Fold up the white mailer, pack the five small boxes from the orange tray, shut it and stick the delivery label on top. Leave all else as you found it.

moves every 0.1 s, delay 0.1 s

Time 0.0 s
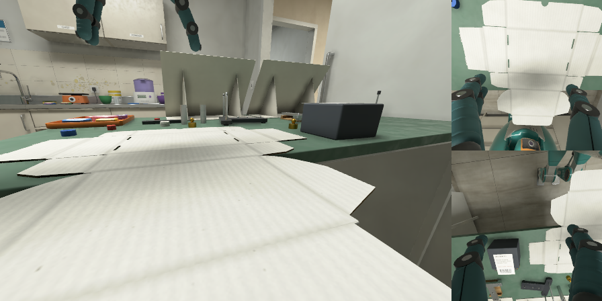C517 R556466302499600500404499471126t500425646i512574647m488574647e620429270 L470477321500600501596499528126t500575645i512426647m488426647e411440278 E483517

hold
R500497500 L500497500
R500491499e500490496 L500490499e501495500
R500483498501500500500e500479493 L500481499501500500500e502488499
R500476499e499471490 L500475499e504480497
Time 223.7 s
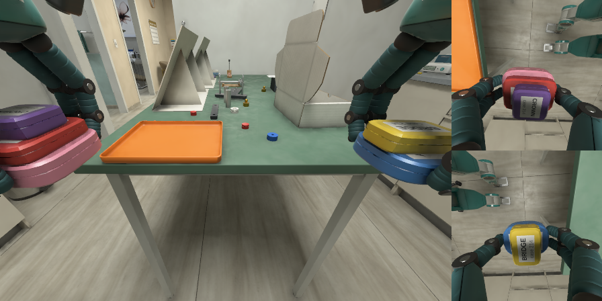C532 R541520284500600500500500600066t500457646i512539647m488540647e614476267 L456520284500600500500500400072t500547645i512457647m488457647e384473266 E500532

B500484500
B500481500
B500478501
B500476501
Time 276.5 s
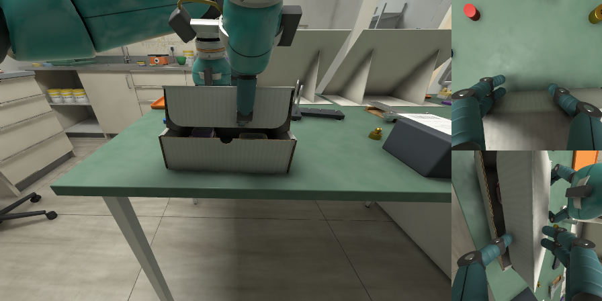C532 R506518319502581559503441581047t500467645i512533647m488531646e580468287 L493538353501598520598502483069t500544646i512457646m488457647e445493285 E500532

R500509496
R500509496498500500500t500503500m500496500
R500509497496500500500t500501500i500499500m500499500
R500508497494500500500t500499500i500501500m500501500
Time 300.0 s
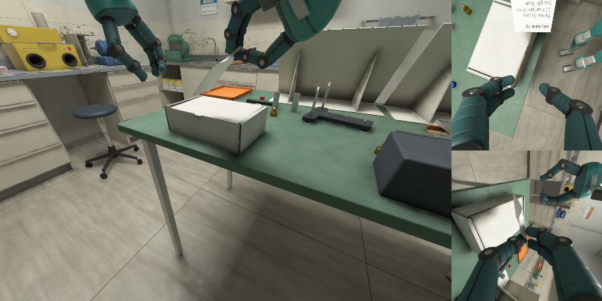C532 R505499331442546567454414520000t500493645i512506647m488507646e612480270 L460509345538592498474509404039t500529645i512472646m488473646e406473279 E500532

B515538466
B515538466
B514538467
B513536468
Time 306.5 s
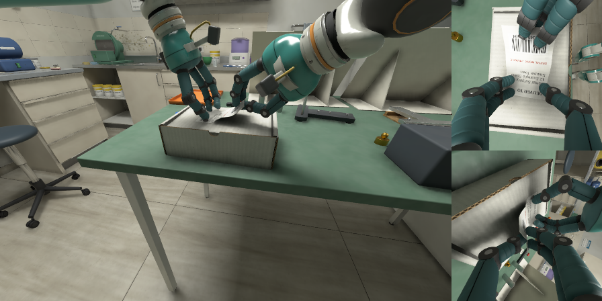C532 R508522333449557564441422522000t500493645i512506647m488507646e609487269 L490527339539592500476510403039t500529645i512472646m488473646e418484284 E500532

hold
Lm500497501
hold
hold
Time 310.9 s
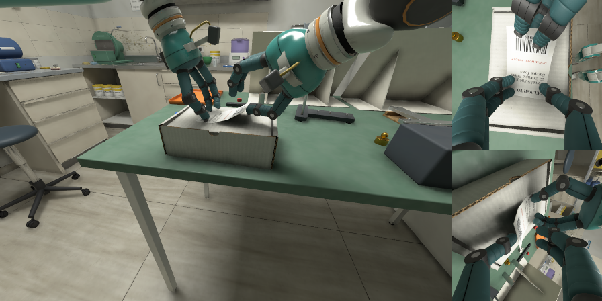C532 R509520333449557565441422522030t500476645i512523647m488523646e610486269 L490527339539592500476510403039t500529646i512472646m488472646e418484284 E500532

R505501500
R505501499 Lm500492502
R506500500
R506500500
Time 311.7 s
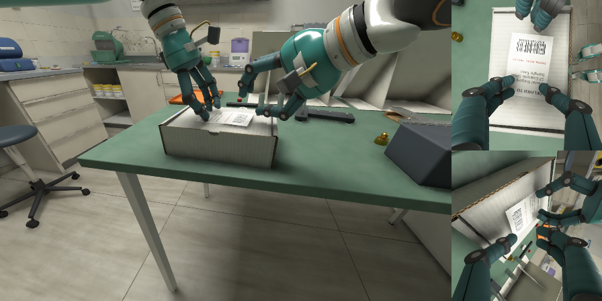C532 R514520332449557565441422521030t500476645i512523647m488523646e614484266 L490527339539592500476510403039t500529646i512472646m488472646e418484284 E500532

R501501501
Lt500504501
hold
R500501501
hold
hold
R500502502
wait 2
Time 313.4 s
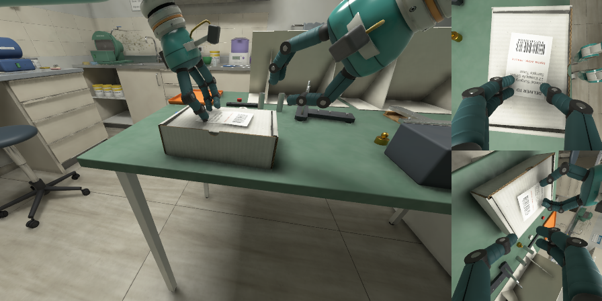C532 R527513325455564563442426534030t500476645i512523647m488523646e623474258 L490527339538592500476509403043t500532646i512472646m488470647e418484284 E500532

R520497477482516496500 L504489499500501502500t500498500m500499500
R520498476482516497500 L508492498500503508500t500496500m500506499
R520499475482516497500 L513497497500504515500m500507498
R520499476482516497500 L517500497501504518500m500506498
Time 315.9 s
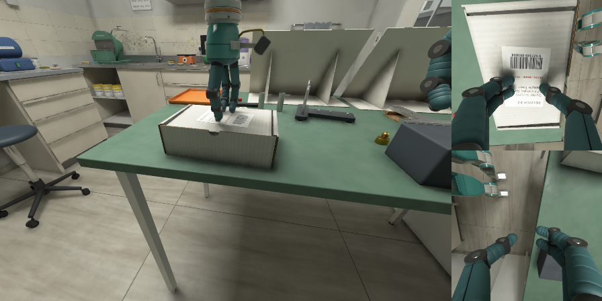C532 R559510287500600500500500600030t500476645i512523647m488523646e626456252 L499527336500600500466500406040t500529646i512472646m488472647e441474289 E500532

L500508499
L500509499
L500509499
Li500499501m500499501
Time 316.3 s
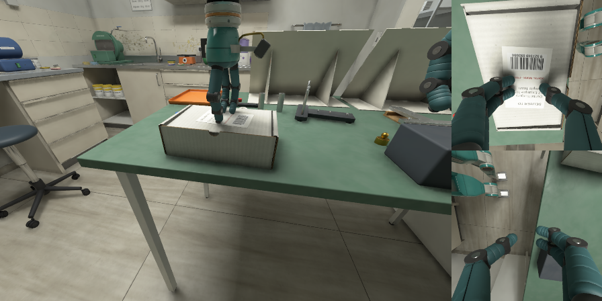C532 R559510287500600500500500600030t500476645i512523647m488523646e626456252 L499528337500600502467502406039t500529646i512473646m488473646e441475289 E500532

Li500498501m500498501
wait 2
L500498500i500498502m500498502
L500495500i500497502
L502492499i500498501m500498501
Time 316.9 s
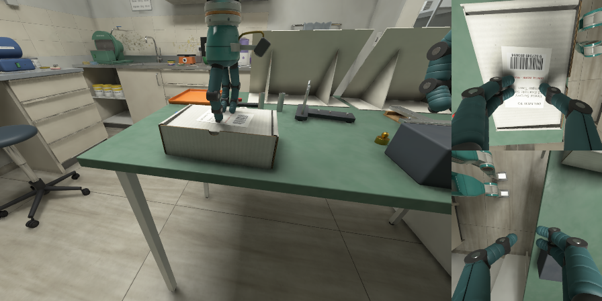C532 R559510287500600499500501600030t500476645i512523647m488523646e626456252 L499527337500600501466501406041t500529646i512471647m488471647e441474289 E500532

L506489497i500501500m500501500
L513491495i500501499m500501499
L518496494
L519500494
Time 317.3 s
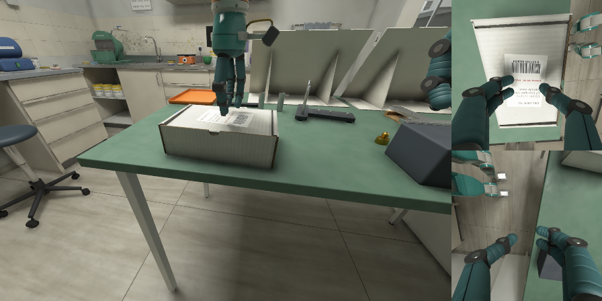C532 R559509287500600500500500600030t500476645i512523647m488523646e626456252 L503524335500600500466500406040t500529646i512471647m488472647e443472289 E500532

L516502495
L510506496
L503508498
L500507499
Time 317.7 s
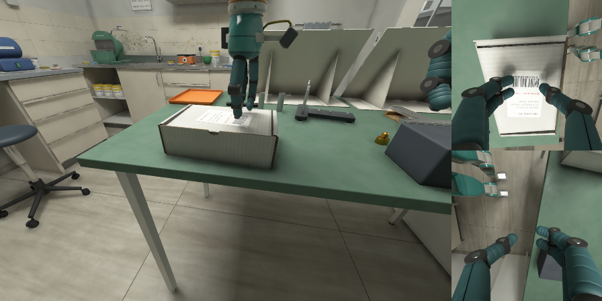C532 R559510287500600500500500600030t500476645i512523647m488523646e626456252 L509525333500600500466500406040t500529646i512472647m488472647e449473289 E500532

L500503500
hold
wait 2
L500503500
L500506500
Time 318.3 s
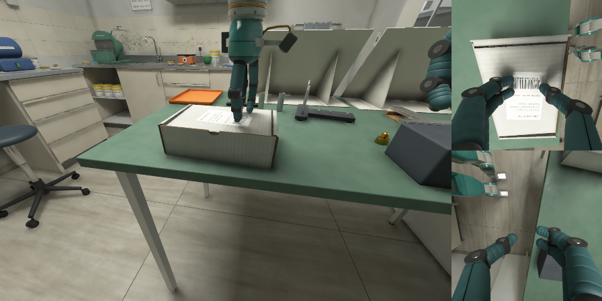C532 R559510287500600500500500600030t500476645i512523647m488523646e626456252 L509526333500600500466500406040t500529646i512472647m488472647e448474289 E500532

L500508500
L500508500
L500508500
L500509499499500500500
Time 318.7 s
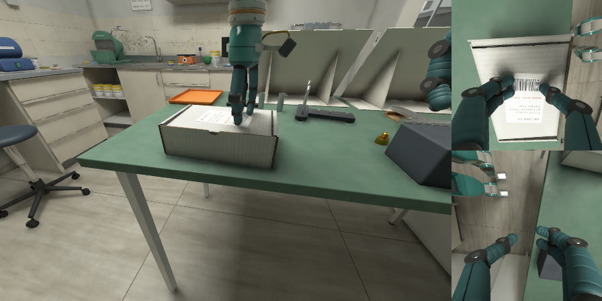C532 R559510287500600500500500600030t500476645i512523647m488523646e626456252 L509528333500600501466501406039t500529646i512472646m488473646e449475289 E500532

Li500499501
Lm500498502
Li500499502
hold
L500499501500500500500i500498502
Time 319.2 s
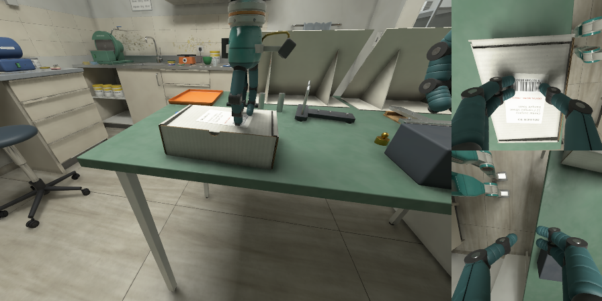C532 R559510288500600500500500600030t500476645i512523647m488523646e626456252 L509528334501600501467502406039t500529646i512473646m488473646e448475289 E500532

L500493500498500500500m500497502
L499485500
L498476499m500500499
L496473497i500501499m500501499
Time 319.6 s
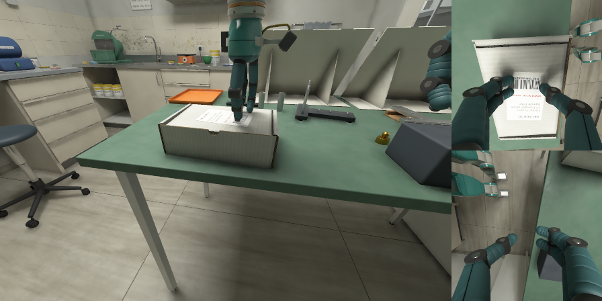C532 R559509287500600500500500600030t500476645i512523647m488523646e626456252 L509525333501600500467500406041t500529646i512471648m488471648e448473289 E500532

L487476491499499501500
L476481484499496501500
L467488477499495500500e456498499
L462494473500494500500e449493496
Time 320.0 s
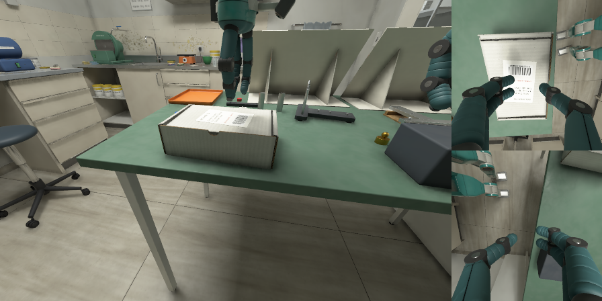C532 R559510287500600500500500600030t500476645i512523647m488523646e626456252 L503514329500600500469500405040t500529646i512472647m488472647e441469289 E500532

L459497471499494500500e449494493
L459498470498494500500e452499490
L460498470498493500500e453495487
L460497471499493500500e454488483
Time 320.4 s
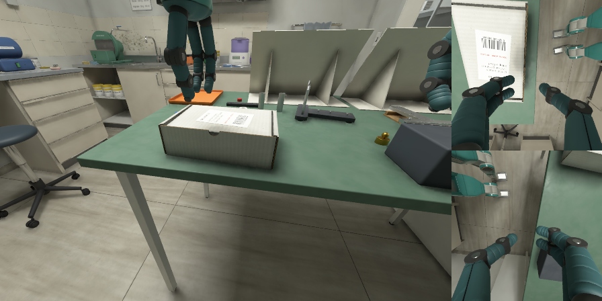C532 R559510288500600500500500600030t500476645i512523647m488523646e626456252 L488512319500600500476500403040t500529646i512472647m488472647e419468286 E500532

L459497470499494501500e456490480
L459497470498494501500e458494478
L459498471498494500500
L460497471499494500500
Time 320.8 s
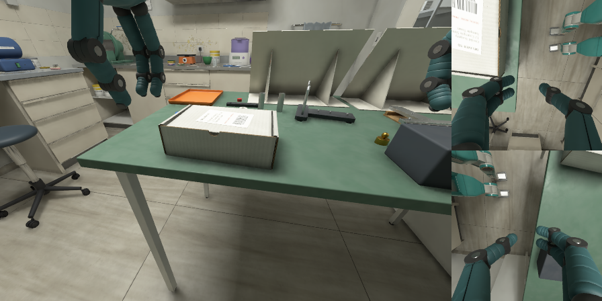C532 R559510288500600500500500600030t500476645i512523647m488523646e626456252 L468511304500600500487500401040t500529646i512472647m488472647e399464278 E500532

L460496471499493501500
L462497473499494501500
L469498478499495500500
L478498484499496500500
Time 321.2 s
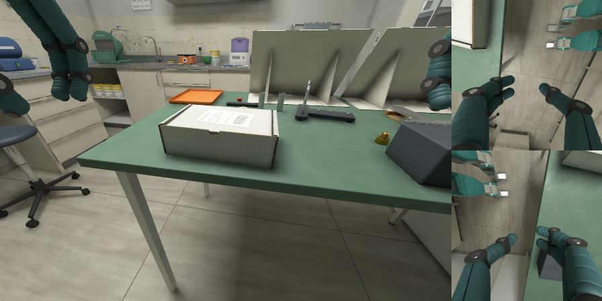C532 R559510287500600500500500600030t500476645i512523647m488523646e626456252 L450509292500600499497499400040t500529646i512472647m488472647e382461264 E500532

L488499492
L496500497
hold
hold
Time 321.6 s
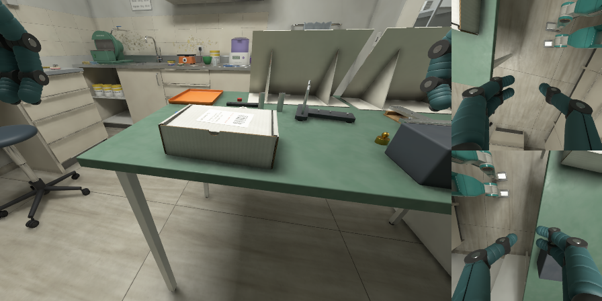C532 R559510287500600500500500600030t500476645i512523647m488523646e626456252 L444509287500600499500499400040t500529646i512472647m488472647e376459257 E500532

hold
hold
hold
hold
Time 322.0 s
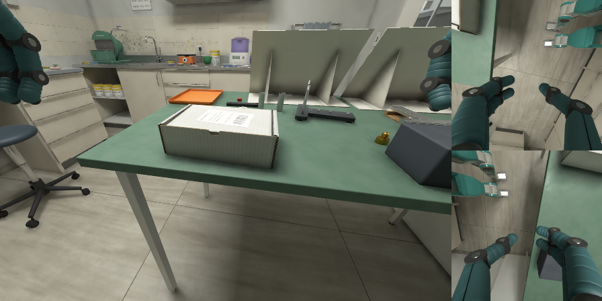C532 R559510287500600500500500600030t500476645i512523647m488523646e626456252 L444508287500600499500499400040t500529646i512472647m488472647e376459258 E500532

hold
hold
hold
hold
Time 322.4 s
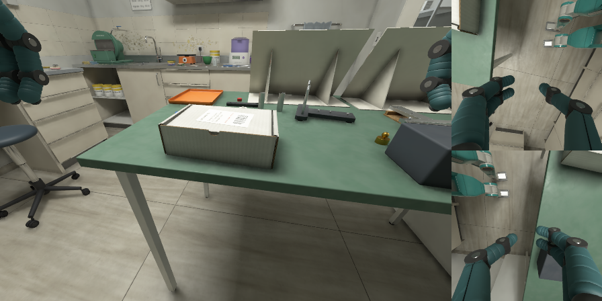C532 R559510287500600500500500600030t500476645i512523647m488523646e626456252 L444508287500600499500499400040t500529646i512472647m488472647e377459258 E500532

done
